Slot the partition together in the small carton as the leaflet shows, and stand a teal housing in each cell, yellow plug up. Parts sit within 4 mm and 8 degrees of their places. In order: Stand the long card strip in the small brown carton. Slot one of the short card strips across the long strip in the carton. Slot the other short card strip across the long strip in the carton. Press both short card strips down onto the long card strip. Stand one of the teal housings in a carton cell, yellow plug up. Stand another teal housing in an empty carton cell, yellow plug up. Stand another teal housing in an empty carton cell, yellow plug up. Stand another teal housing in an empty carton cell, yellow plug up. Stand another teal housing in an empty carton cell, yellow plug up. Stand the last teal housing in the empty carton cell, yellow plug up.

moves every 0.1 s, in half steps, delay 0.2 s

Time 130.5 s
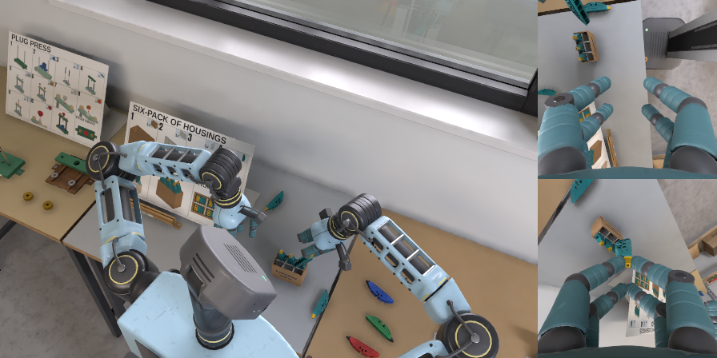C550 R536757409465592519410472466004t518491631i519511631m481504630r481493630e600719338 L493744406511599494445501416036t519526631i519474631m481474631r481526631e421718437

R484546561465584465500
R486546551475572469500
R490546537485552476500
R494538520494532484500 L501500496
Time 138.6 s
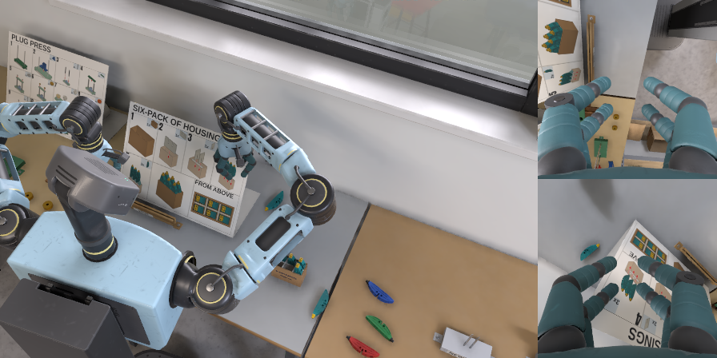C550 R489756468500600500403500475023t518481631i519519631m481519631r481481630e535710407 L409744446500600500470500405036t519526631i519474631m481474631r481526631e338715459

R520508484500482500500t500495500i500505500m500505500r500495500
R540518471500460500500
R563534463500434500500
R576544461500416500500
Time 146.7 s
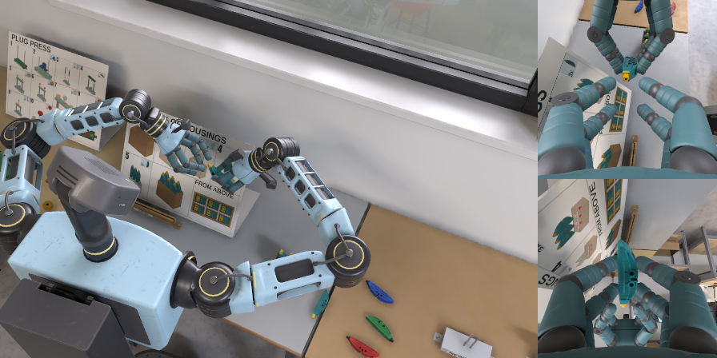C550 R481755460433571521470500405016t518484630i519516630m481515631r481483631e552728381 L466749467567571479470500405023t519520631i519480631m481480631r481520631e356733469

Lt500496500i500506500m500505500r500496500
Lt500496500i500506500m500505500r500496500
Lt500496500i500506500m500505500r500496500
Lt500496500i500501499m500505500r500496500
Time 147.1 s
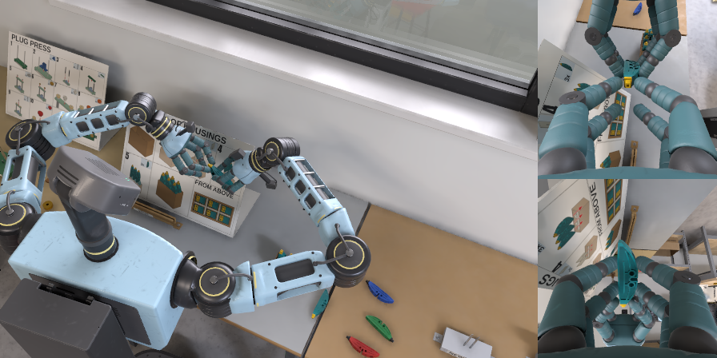C550 R481756461433571521470500405016t518484630i519516630m481515631r481483631e552728381 L469751466568570476469498405010t519514631i519488631m481486631r481515631e358735469

Lt500501500m500505500r500496500
Lt500501500m500505500r500496500
Lm500504500r500496500
Li500501500r500496500
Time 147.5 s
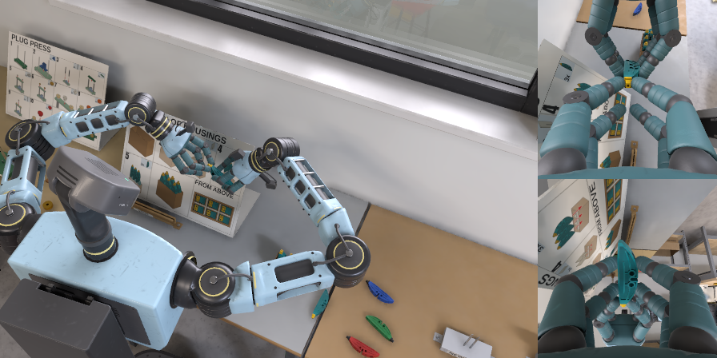C550 R481755460433571521470500405016t518484630i519516630m481515631r481483631e552728381 L468751466568570477469498405006t519512631i519489632m481492631r481510631e358735469

Lr500499500
Lt500496499i500506498m500506497r500495498
Lt500493497i500511495m500511494r500491495
Lt500491497i500513494m500514493r500488494
hold
Lt500492497 B499497497
B497487485
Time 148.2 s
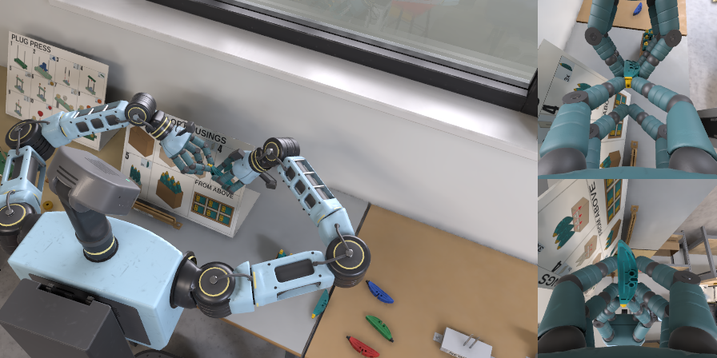C550 R481755460433571521470500405016t518484630i519516630m481515631r481483631e552728381 L469751466568570477469498405004t519511631i519491631m481496631r481507631e358735469

R501500496 Lt500493497 B494473468
B491460452
B489451442
B488448438
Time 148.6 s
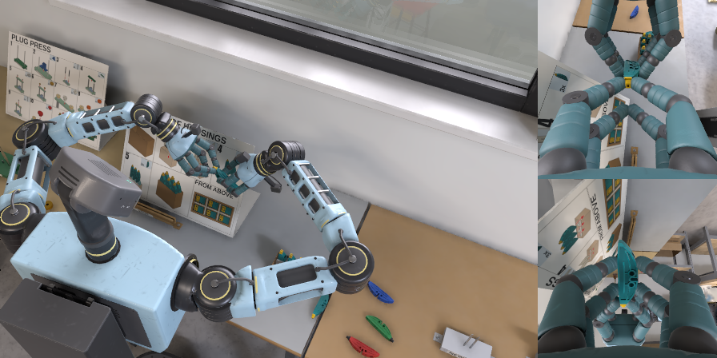C550 R487755456434572524466500406016t518484630i519516630m481515631r481483631e557728373 L475751463567569473465498406004t519511631i519491631m481496631r481507631e367735469

B488450442
B490459451
B493471465
B497486482
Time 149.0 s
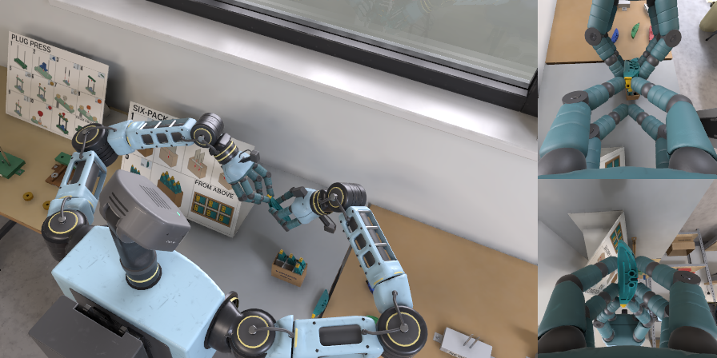C550 R523756431438570535450500413016t518484630i519516630m481515631r481483631e574728338 L512752439561570463450498414004t519511631i519491631m481496631r481507631e403735466

hold
hold
hold
hold
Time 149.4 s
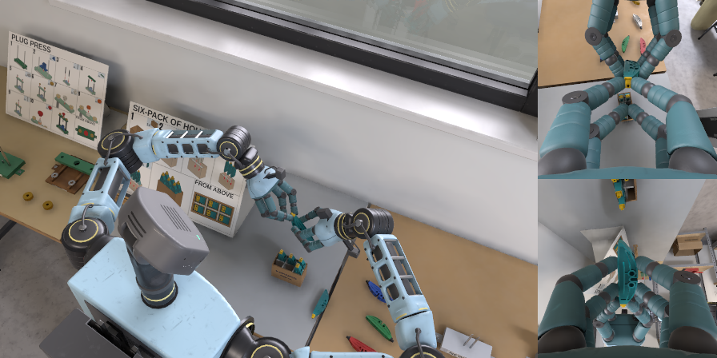C550 R533755420441571539445500417016t518484630i519516630m481515631r481483631e578728325 L522751429559570459444498417004t519511631i519491631m481496631r481507631e416735463

hold
hold
hold
hold
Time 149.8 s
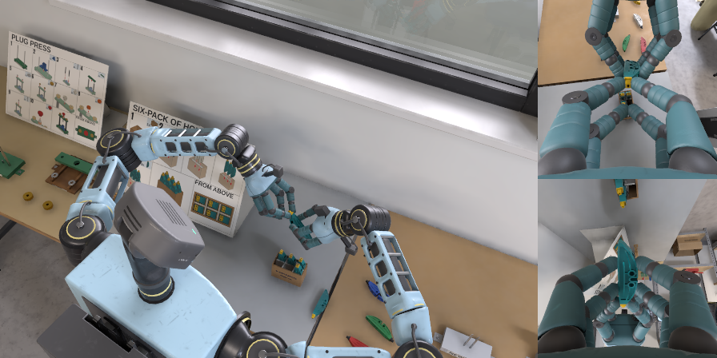C550 R532756421441571539445500417016t518484630i519516630m481515631r481483631e578728325 L522751430559570459444498417004t519511631i519491631m481496631r481507631e416735463

hold
hold
hold
hold
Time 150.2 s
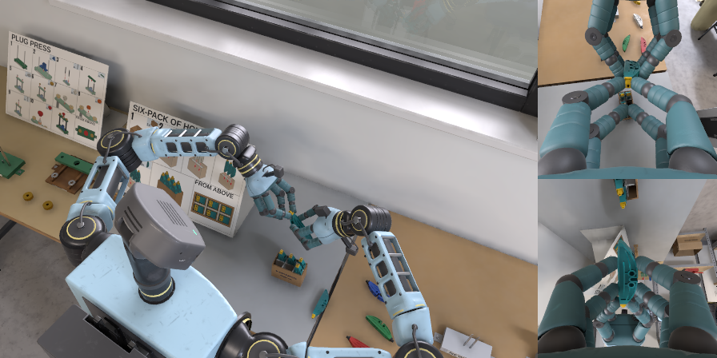C550 R532756421441571539445500417016t518484630i519516630m481515631r481483631e578728325 L522752430559570459444498417004t519511631i519491631m481496631r481507631e417735463

R499496497t500506498i500491497m500490496r500511496
R503490495t500502499i500496499m500496498r500505498 L494502501
R512480489t500499500i500501500m500501500r500499500 L491506503
R524470482499500497500t500497500i500503500m500503500r500497500 L484512506499498502500
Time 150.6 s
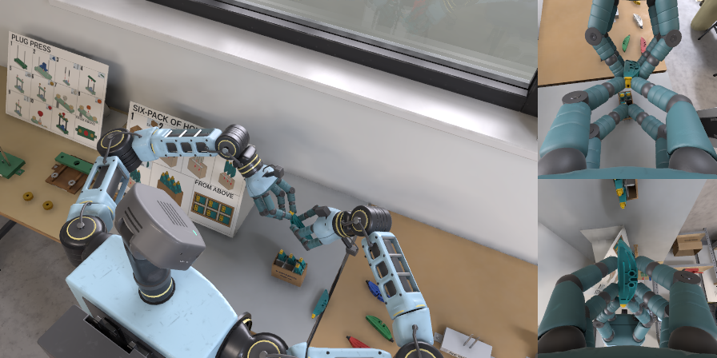C550 R532755421441571539445500417016t518484630i519516630m481515631r481483631e578728325 L522751430559570459444498417004t519511631i519491631m481496631r481507631e417735463

R542452473493500488500t500495500i500505500m500505500r500496500 L477514509495488511500
R562438464483500475500t500492500i500508500m500509500r500493500 L473516508491476525500
R581426457470500454500 L478518500484458542500
R596420453458500436500m500505500 L489520491481444554500
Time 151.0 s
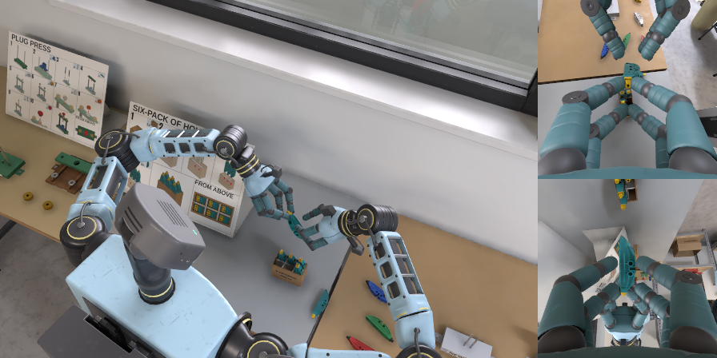C550 R536751418442572538445500417021t518481630i519518631m481518631r481481631e578727323 L520753431559570459446497416004t519510631i519491631m481496631r481507631e415735463

R602420455451500425500 L502522479481432562500
R599424455450500424500e478418569 L509522475483426563500
R582436463456500433500i500501500e475424553 L512524472486422561500
R559450469465502448500e476434537 L512524472490418558500
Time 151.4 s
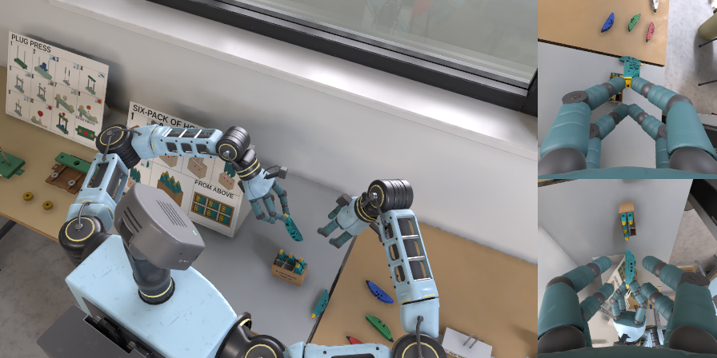C550 R551740411467592522445500416034t518475630i519525631m481525631r481475631e577719328 L518757430548581466474477406004t519510631i519491631m481496631r481507631e418730463

R534468482479502467500e481456521 L512524472495416554500
R515484488 L513524470499414552500
L513524470504412548500
L513526470506410545500
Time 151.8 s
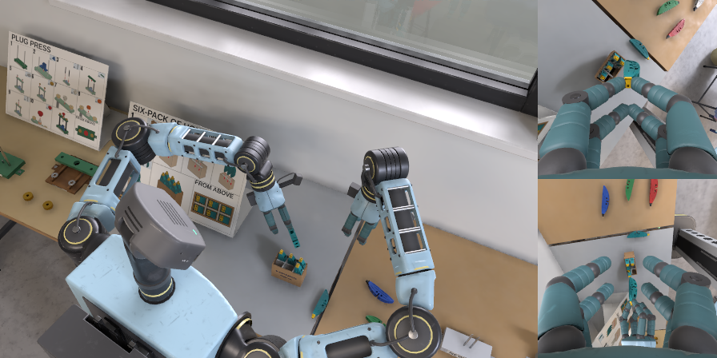C550 R564732405497600502445500417035t518474630i519525631m481525631r481475631e573708335 L520761426531593478526470408004t519510631i519491631m481496631r481507631e430722459

L513526470511412541500
L510528473515418536500e573470447
L509532479514436526500e561480454
L504536486511456517500
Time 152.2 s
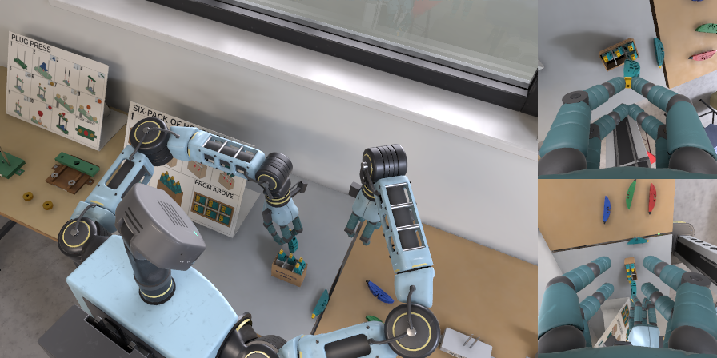C550 R565731405500600500444500417035t518474630i519525631m481525631r481475631e573707335 L522766422512599492573486433004t519510631i519491631m481496631r481507631e443715452

L500526493
L498514496502490504500
hold
hold
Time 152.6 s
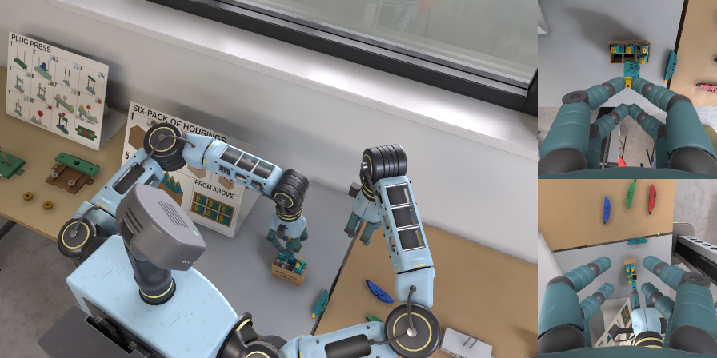C550 R565731405500600500444500417035t518474630i519525631m481525631r481475631e573707335 L523771419500600500591500458004t519510631i519491631m481496631r481507631e451713446

hold
hold
hold
hold
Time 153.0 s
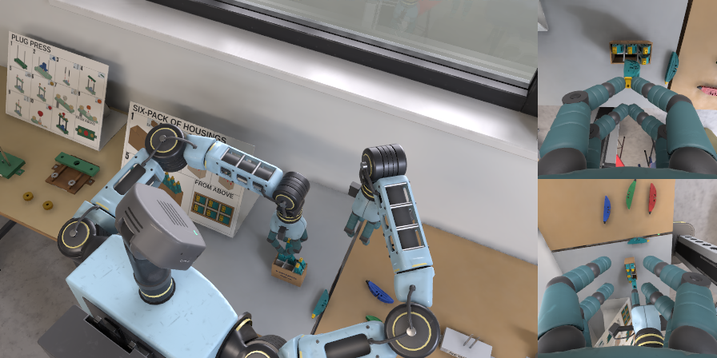C550 R565731405500600500444500417035t518474630i519525631m481525631r481475631e573707335 L523772419499600500591501459004t519510631i519491631m481496631r481507631e452713446

R494500501
hold
hold
hold
L496512499498500499500
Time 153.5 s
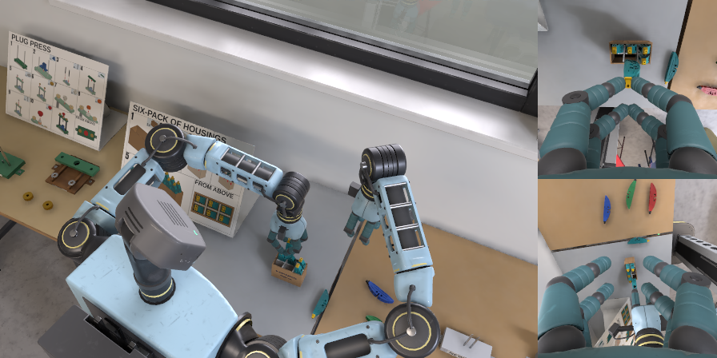C550 R565731405500600500444500417035t518474630i519525631m481525631r481475631e573707335 L523772419500600500591501459004t519510631i519491631m481496631r481507631e452713446

L496526499498498499500
L496542499
L497550498
L497558498
L497560498498500499500
